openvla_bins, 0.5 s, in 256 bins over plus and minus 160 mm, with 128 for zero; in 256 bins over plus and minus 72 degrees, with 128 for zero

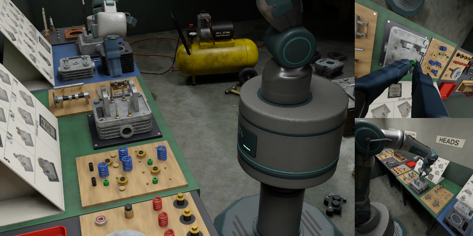R -168 -123 1151, 14 97 19, 28 15 -95, 11. Base. Camera 635, -4 -86 -51

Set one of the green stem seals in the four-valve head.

129 146 164 128 131 130 17 128 128 128
